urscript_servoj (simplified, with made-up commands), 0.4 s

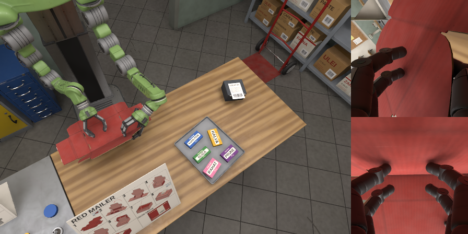R joints -25 -15 38 99 10 -87 -48, 576 -32 881, 77 9 -63, -11 99 0, 49, tips 18 -34 147, 18 31 147, -18 33 147, -18 -33 146. L joints 12 30 37 36 101 -108 -74, 702 98 970, 30 -88 -38, 41 48 -78, 21, tips 18 25 147, 18 -12 143, -18 -15 143, -18 16 145. Torso joints 624. Base. Camera 1189 82 2009, -40 25 -88, 46 89 4
right: servoj([-0.4412, -0.2573, 0.6604, 1.7309, 0.1832, -1.5243, -0.8336])
right: rq_move(156)
right: set_thumb([0.018, -0.034, 0.147])
right: set_index([0.018, 0.031, 0.147])
right: set_middle([-0.018, 0.033, 0.147])
right: set_ring([-0.018, -0.033, 0.146])
left: servoj([0.2143, 0.5291, 0.6441, 0.6218, 1.7692, -1.8835, -1.2922])
left: rq_move(213)
left: set_thumb([0.018, 0.025, 0.147])
left: set_index([0.018, -0.012, 0.143])
left: set_middle([-0.018, -0.015, 0.143])
left: set_ring([-0.018, 0.016, 0.145])
set_torso([0.624])
set_base([0.000, 0.000, 0.0000])

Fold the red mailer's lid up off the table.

right: servoj([-0.4363, -0.2550, 0.6429, 1.7144, 0.1820, -1.5025, -0.8425])
right: rq_move(147)
right: set_thumb([0.020, -0.032, 0.147])
right: set_index([0.018, 0.037, 0.148])
right: set_ring([-0.018, -0.033, 0.147])
left: servoj([0.2024, 0.4866, 0.7077, 0.6813, 1.8265, -2.0907, -1.3815])
left: rq_move(194)
left: set_thumb([0.018, 0.024, 0.147])
left: set_index([0.018, -0.022, 0.146])
left: set_middle([-0.018, -0.022, 0.146])
left: set_ring([-0.018, 0.023, 0.146])
